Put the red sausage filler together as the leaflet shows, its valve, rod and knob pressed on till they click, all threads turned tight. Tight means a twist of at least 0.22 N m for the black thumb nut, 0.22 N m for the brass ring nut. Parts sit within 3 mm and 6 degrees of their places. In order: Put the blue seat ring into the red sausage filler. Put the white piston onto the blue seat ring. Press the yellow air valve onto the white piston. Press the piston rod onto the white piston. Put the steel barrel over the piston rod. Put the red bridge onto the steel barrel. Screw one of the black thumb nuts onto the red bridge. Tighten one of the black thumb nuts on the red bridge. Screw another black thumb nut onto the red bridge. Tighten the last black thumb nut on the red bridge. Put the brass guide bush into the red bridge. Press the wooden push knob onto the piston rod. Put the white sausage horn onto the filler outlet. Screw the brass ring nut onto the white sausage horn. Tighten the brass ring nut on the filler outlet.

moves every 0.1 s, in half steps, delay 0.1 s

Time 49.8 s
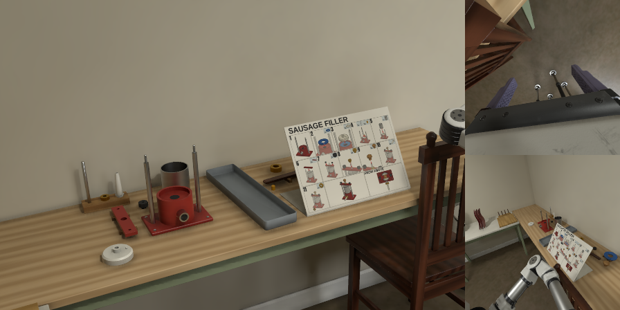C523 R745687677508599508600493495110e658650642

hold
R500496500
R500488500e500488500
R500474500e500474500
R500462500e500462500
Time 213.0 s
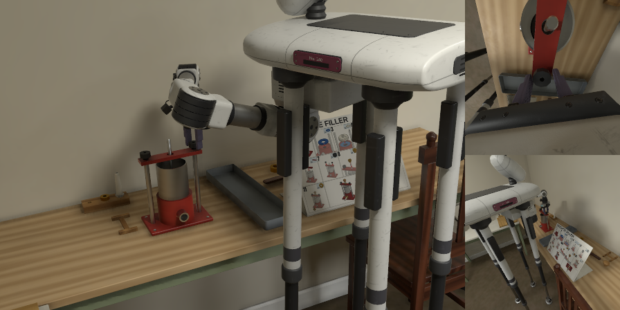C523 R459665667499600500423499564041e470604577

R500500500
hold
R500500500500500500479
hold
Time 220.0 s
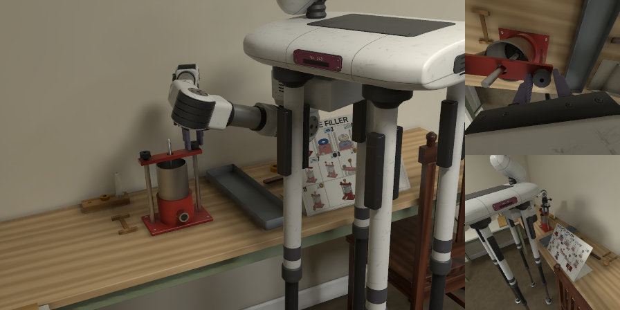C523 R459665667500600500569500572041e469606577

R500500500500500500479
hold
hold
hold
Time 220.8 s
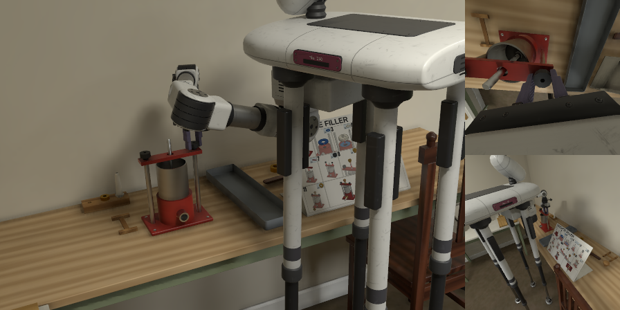C523 R459665667499600500574500567031e469606576

R501500501500602500500
R501500501500604500500
R501500501500604500500
R501500501501604499500
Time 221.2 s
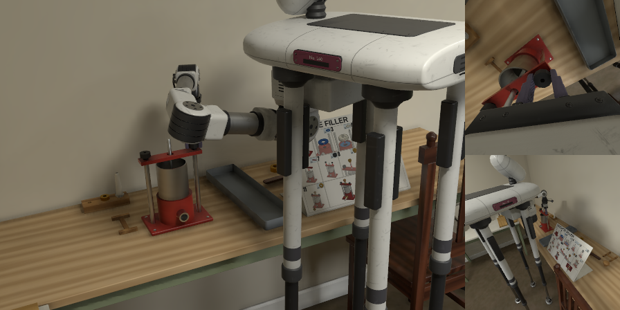C523 R459665667499600500600501495031e466614577

R501500501501602499500
R501500501500602500500e494516503
R500500503500604500500e499504499
R500500503501604499500
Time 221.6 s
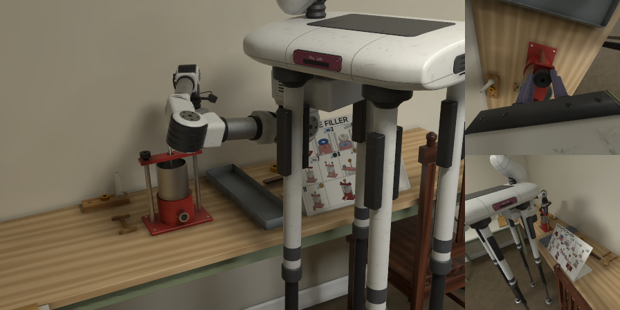C523 R459665667499600500572501430031e464620577

R500500503501602499500e500502500
R500500503500602500500e500494503
R500500503500602500500
R500500503500580500500
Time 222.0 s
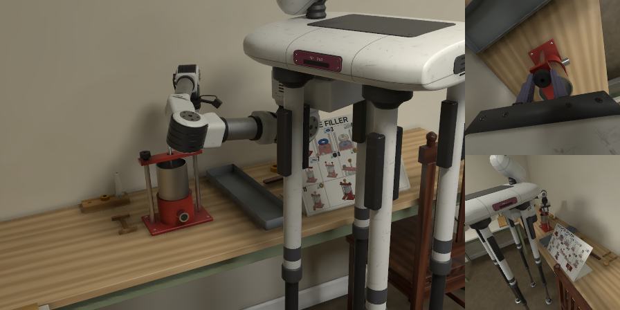C523 R459665666499600500508500400031e464620577

R500500503500552500500e500498500
R500500503500536500500e506474500
R500500503500532500500e506478497
R500500503500532500500
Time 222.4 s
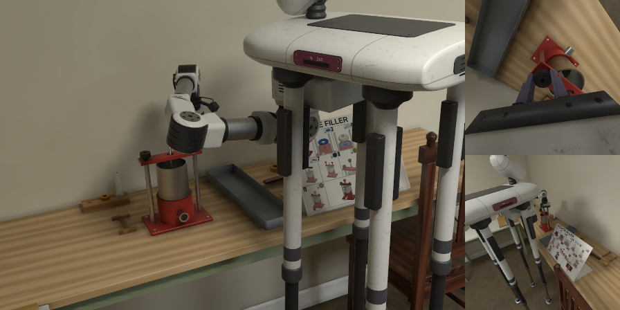C523 R459665666499600500474500403031e464621577

R500500503500530500500
R500500503500524500500
R500500503500518500500
R500500503500514500500
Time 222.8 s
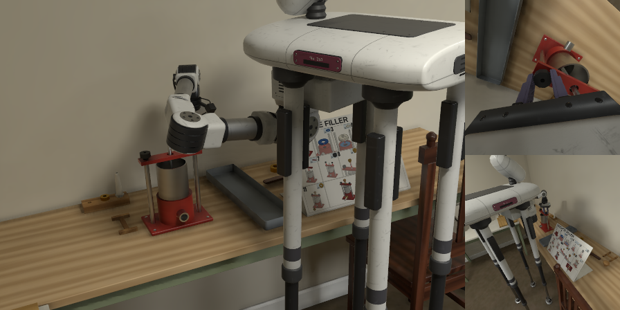C523 R459665666499600500455500411031e464621577

R500500500500496500500
hold
hold
hold
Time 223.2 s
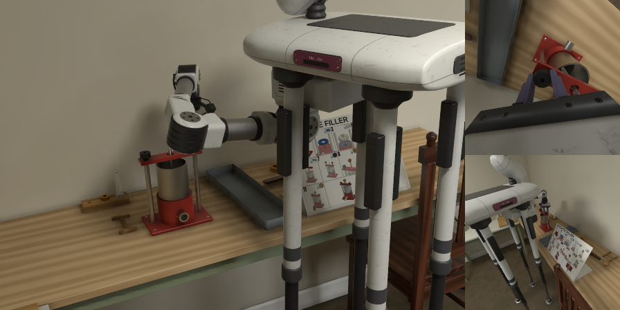C523 R459665666499600500456500410031e464621577

hold
R500500500500506500500
R500500500500514500500
hold
R500500500500508500500
hold
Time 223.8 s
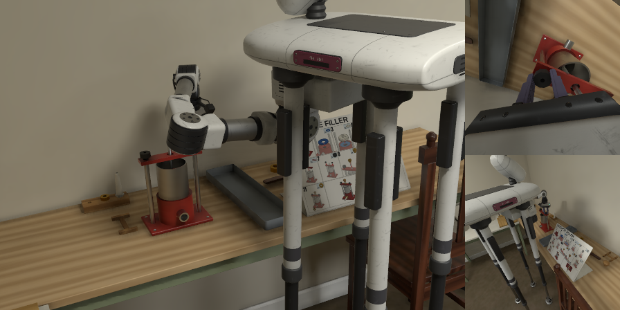C523 R459665666499600500452500412031e464621577

hold
R500500500500502500512
hold
hold
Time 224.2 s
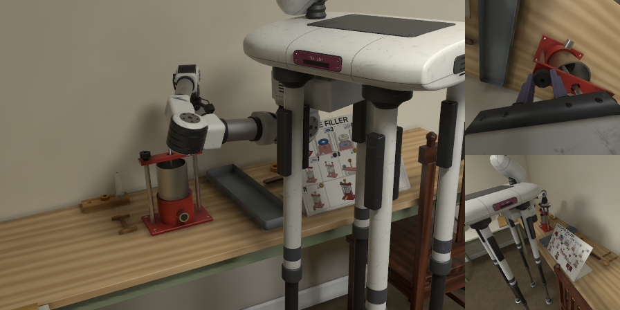C523 R459665666499600500451500413031e464621577

hold
hold
hold
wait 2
R500486500
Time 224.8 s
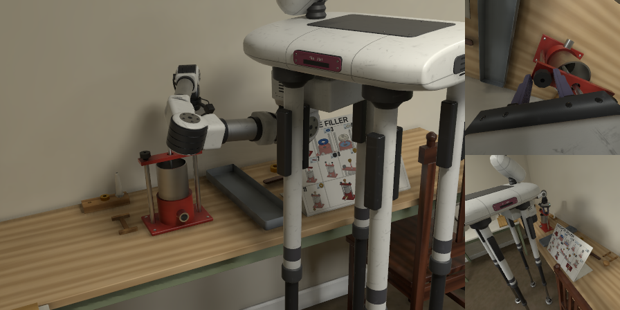C523 R459665666499600500450500413043e464622577

R499472501500498500500
R493458507500492500500e503464506
R484452516501486499500e508438511
R460462540507470499500e500442525
